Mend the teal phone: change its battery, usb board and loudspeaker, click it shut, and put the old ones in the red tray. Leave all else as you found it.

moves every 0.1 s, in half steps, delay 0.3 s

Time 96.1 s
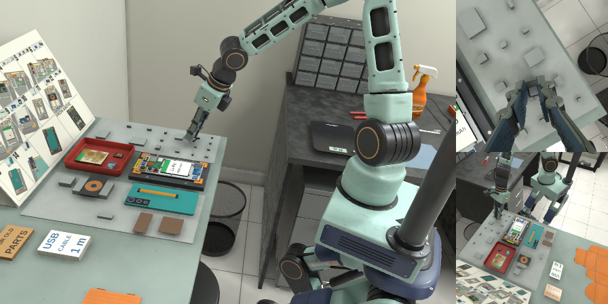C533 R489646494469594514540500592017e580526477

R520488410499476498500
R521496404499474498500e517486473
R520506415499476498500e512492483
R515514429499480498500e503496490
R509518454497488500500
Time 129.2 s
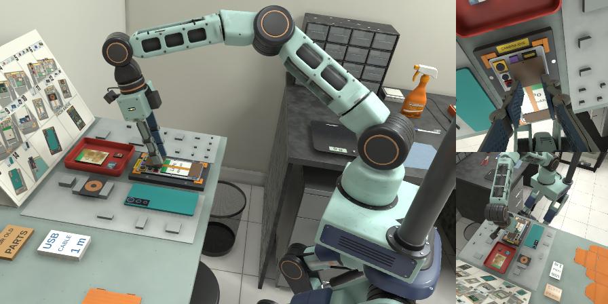C533 R469644461534594497511499599030e531561474

R500516500
R500520500e499512508
R500526500
R500526500
hold
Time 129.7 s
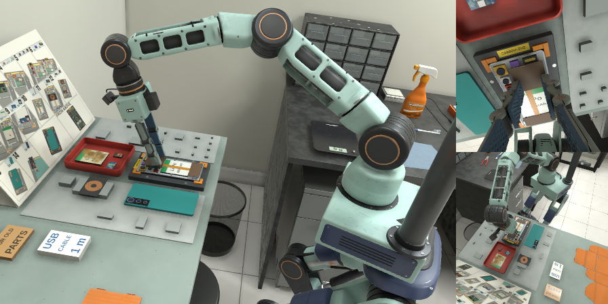C533 R468645461534594497511499599030e530563474

hold
R500504500499500498504
R497486500500500500540
R490472490501500507540
R478466479501500514539
R463476466502500522500
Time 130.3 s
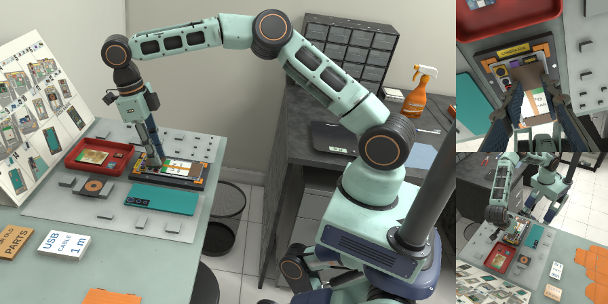C533 R468645461534594497511499599032e530563474

R450484456502500529500
R443488451505500535500
R442492449503500536500e517470489
R442498449503500536500e514476492
R440504451503502536500
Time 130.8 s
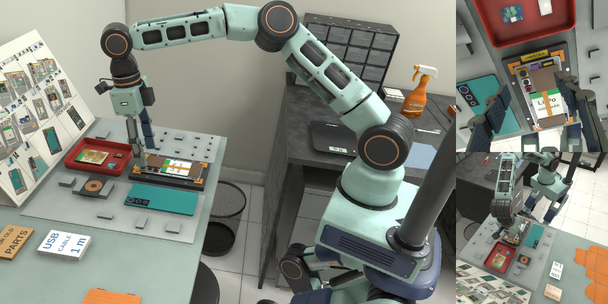C533 R458639453516599499511499599070e533555470

R442508449501500537500
R443514451503500536500
R451518457502500532500
R459524464503500526500
R474524480501500517500
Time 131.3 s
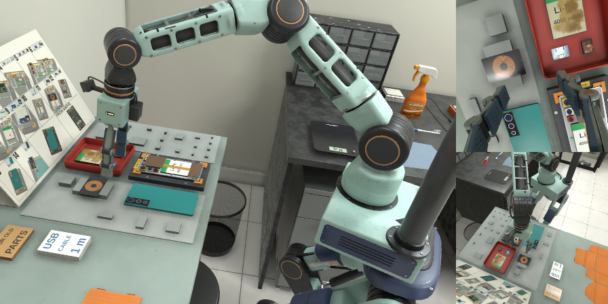C533 R442640440483598503512499599076e535549465

R487520490500500510500
R495512497
R499504498
hold
hold
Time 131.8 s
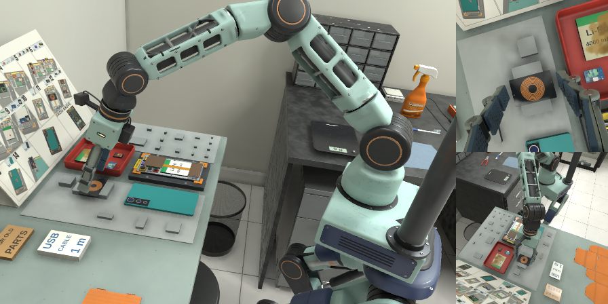C533 R434645433466594504512500599076e534549462

R500508500
R502514499
R502514499
R500510500
hold
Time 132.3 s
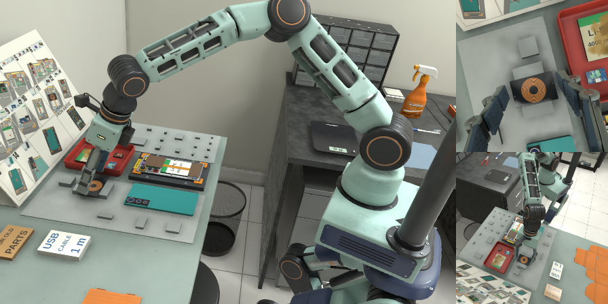C533 R435646433466594504512500599076e534549462

R500504500
R500502500500500500488
hold
hold
hold
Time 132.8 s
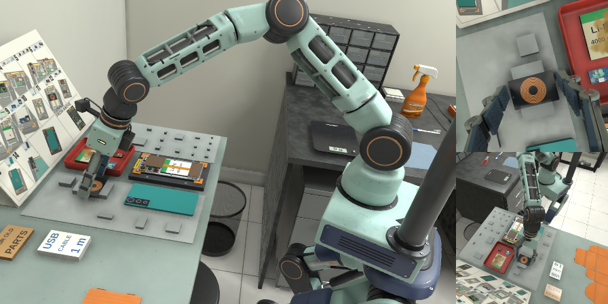C533 R435648433466594504512500599076e533550462

hold
R500498500500500500493
R500494500
R500488500500500500504e502500506
R500486500
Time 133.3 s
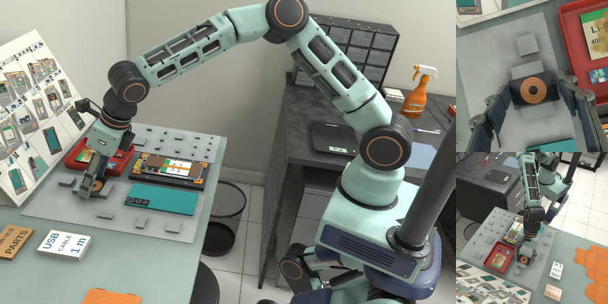C533 R435648433466594504512500599069e533550462

R500486500
R500484500
R500490500
R500496500
hold
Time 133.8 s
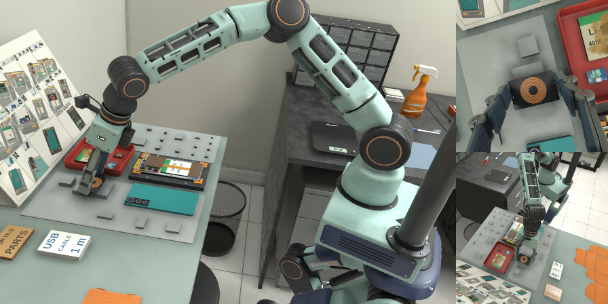C533 R435645433466594504512500599069e534549463

hold
R508490504
R519482511
R541478523
R560482534
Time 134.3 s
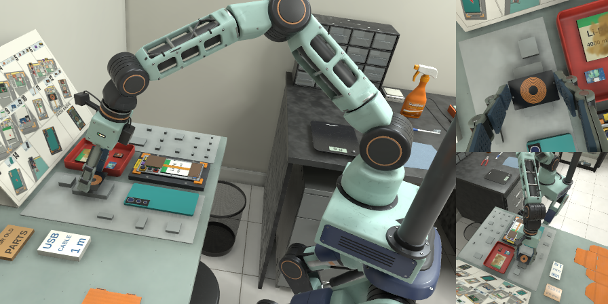C533 R435644433466594504512500599069e535548463

R576486544
R583490546e571454528
R587496548
R587500551
R584506548
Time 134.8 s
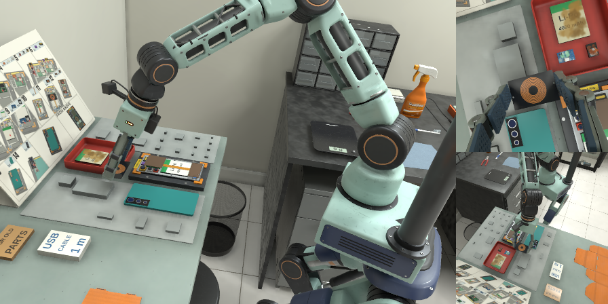C533 R449639441466594504512500599069e546539467

R580510546
R568514538
R556518532
R536520520e521494507
R519518511e506500508
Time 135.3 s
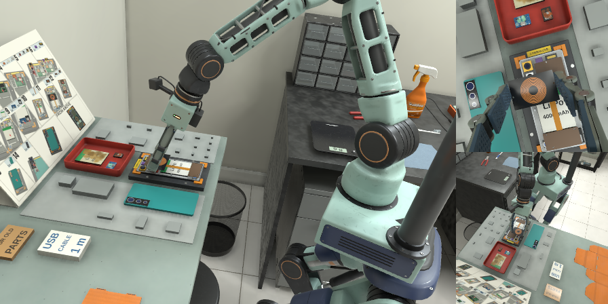C533 R472640454466594504512500599069e567527470

Re498502504
R500502500
R500500500
hold
hold
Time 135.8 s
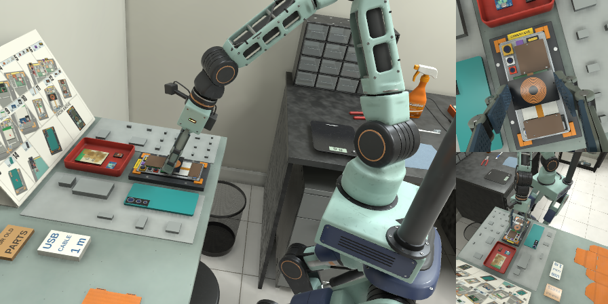C533 R479644457466594504512500599069e572526471

R500506500500502500500
R500512500
R500512500
R500508500
R500504500
R500502500500500500510
R500502500500500500504
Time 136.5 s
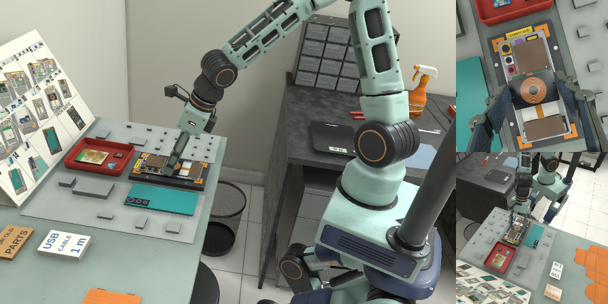C533 R479646457466594504513500599069e571526470

hold
hold
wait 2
R500492500
R499482498500500500515
R499478486
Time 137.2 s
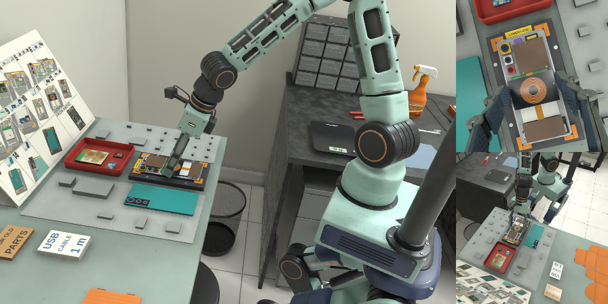C533 R479646457466594504513500599073e570526470

R498480468
R495484443
R496490424
R496500414500498500500e477498467
R494510415e470504472
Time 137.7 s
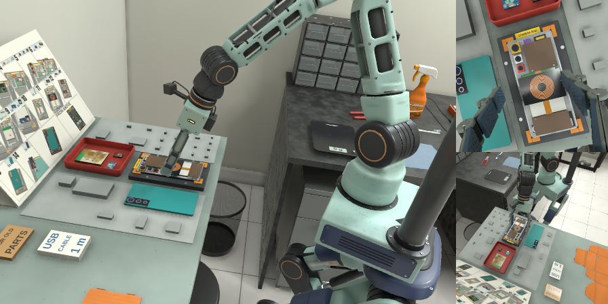C533 R479642453466594504513500599088e572525468

R495518430e469508477
R498522446e471508482
R499522467e476508489
R500520484e485506494
Re492504499
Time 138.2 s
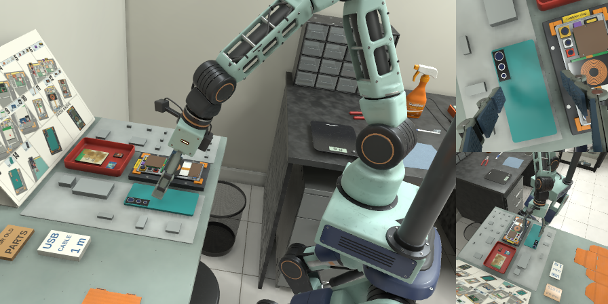C533 R477644431466594504512500599088e563525459

hold
R500500500
hold
hold
R499506498
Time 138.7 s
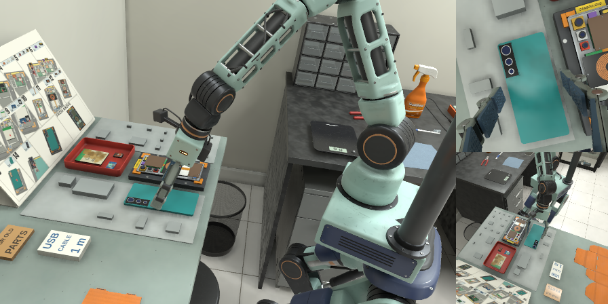C533 R477647429466594504512500599088e561526458

R499512498
R499514498
R500510500
R500506500501500502500
R500504500
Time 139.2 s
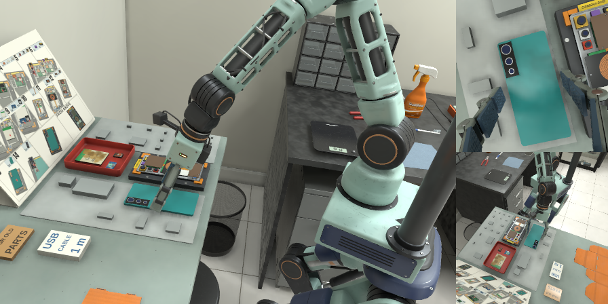C533 R477649428466594504512500599088e560527458

hold
hold
R500500500500500500477
hold
hold
hold
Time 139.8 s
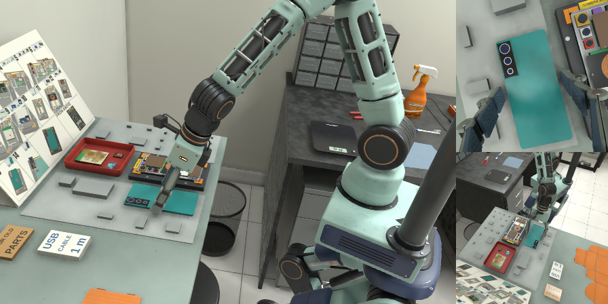C533 R477650428466594504512500599088e559527457

hold
hold
hold
R500496500
R500494500
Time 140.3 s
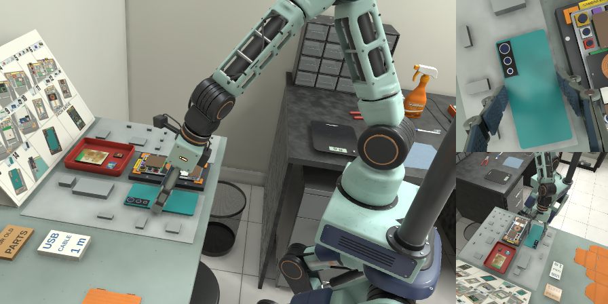C533 R477650428466594504512500599077e559527457

R500490500
R498488501
R498484501
R500484500
R502488499
R500496500
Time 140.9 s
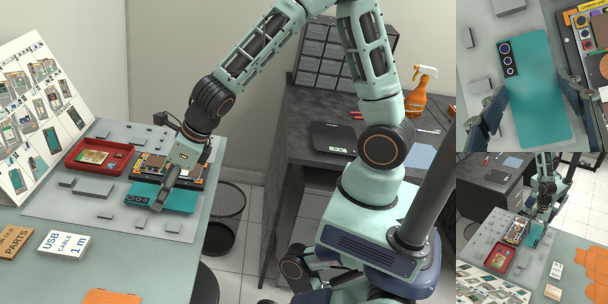C533 R477648428466594504512500599077e561526458

hold
hold
R501490507
R501480520
R502476544
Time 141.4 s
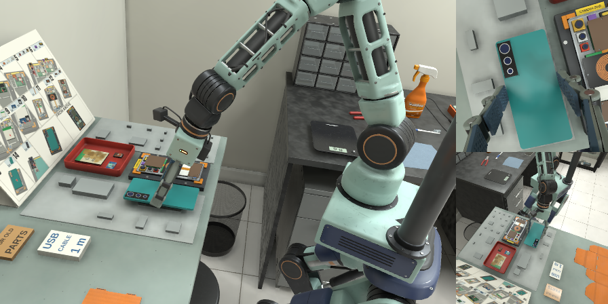C533 R477646428466594504512500599077e562525457

R504482569
R503490584e530500538
R503496590e525504541
R504504582e517506535
R503510564e510506528
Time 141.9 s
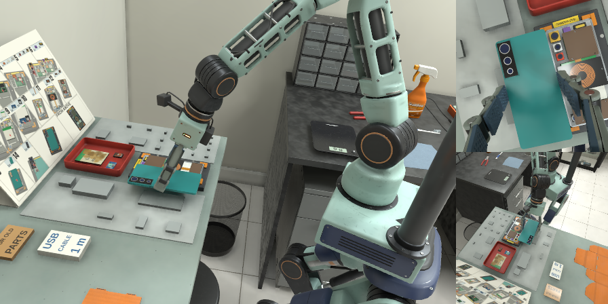C533 R478641442466594504512500599077e569524463

R501514543503500500500e501506517
R500514523
R502510509
hold
hold
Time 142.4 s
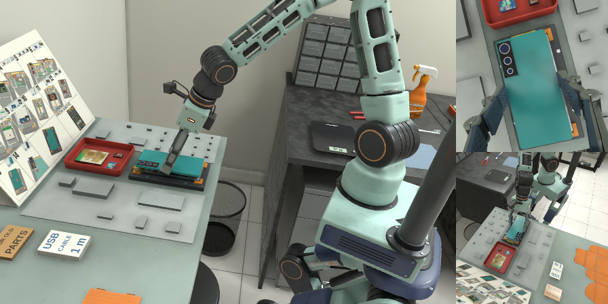C533 R478644457466594505512499599077e571526470

hold
R500504500
R500510500
R500512500
R500508500
R500504500
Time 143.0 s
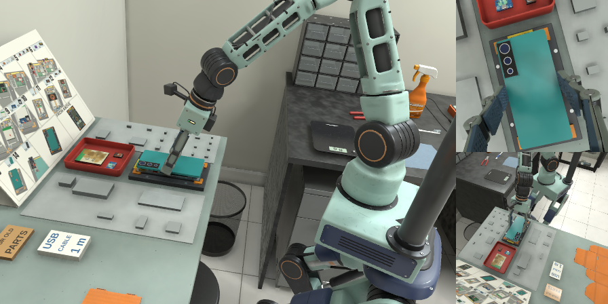C533 R478644457466594505512499599077e571526470

R500502500500500500510
R500502500500500500508
hold
hold
hold
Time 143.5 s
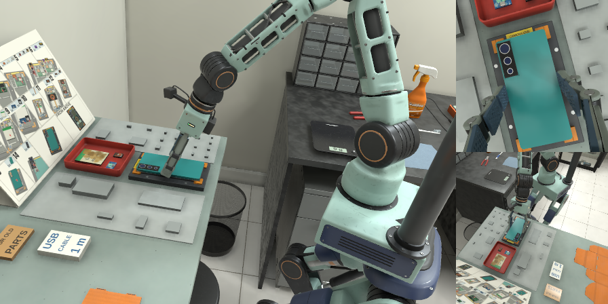C533 R478646457466594505512499599083e570526470

hold
R500492500
R498486501500500500469
R496486501499500498500
R491490502
R493498501
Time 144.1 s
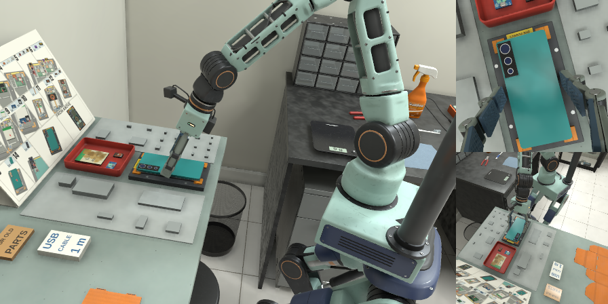C533 R478645457466594505512499599083e571526470

R497506500
R500514500
R500520500
R500528500
R500536500499500498500
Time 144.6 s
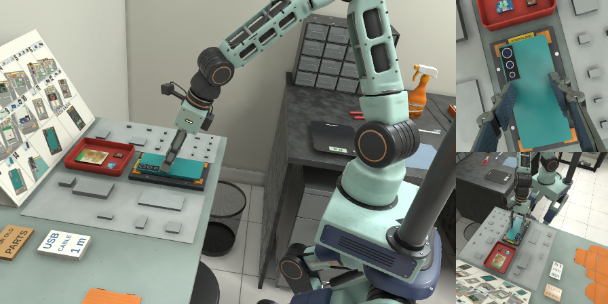C533 R477644458466594504511500599054e570526471

R500536500499500498497
hold
hold
hold
hold
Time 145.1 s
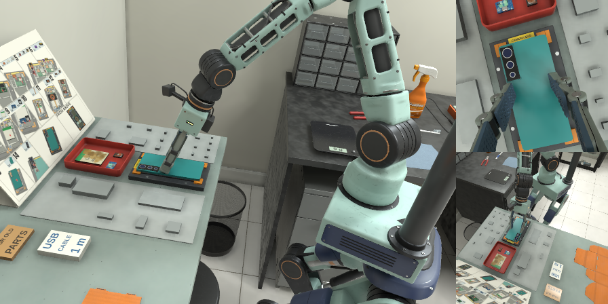C533 R477645457465594505512499599055e569526470

hold
R500526503498500497510
R501516502498500497530
R506506501
R510494500
R507490499
R503494500
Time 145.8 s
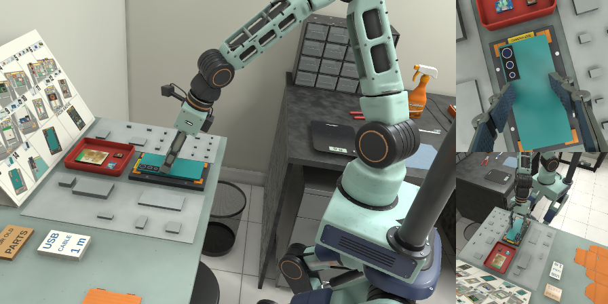C533 R477646458466594504512500599071e569527471

R500502500
R500506500
R500508500
R500510500
R500508500
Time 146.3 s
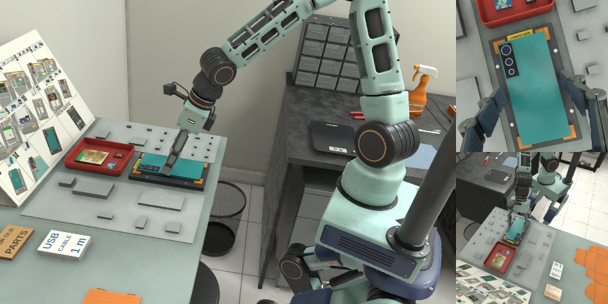C533 R478644458466594504512500599086e571526470

R500504500
R500502500
R500502500500500500479
hold
hold
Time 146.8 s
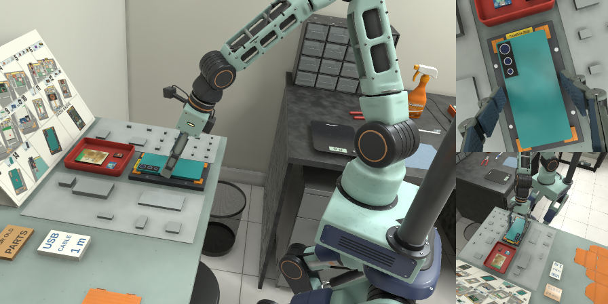C533 R478646457466594504512500599086e570526470

hold
hold
hold
hold
R500498500
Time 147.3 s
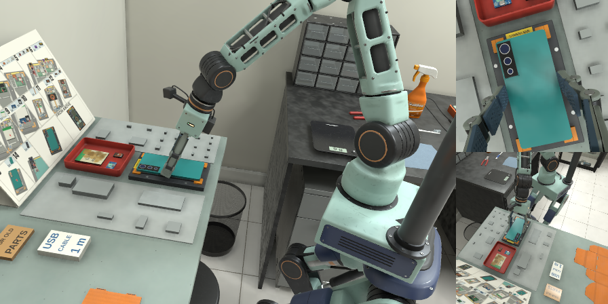C533 R478647457466594504512500599077e570526470

R500496500
hold
hold
R500496500500500500510
R500496500500500500508
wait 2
R500496500
R500488500
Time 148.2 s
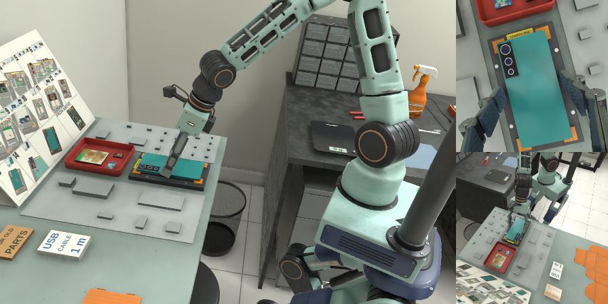C533 R478646458466594504512500599085e570526470

R500476500500500500540
R502460499500500500540e526490500
R507438499500500497540e534488498
R516418500499500493540
R526418497497500487529
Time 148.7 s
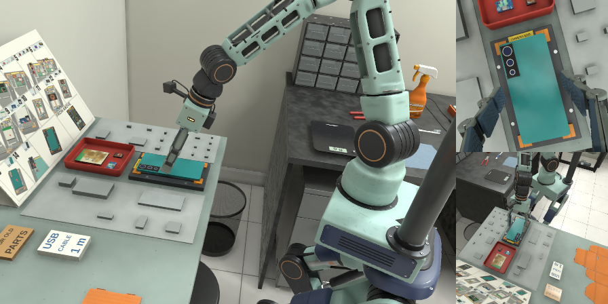C533 R478641457466594504512500599096e573525470

R535432495497500480500
R535456495498500478500
R527478496499500483500
R516494498
R506500501499500496500
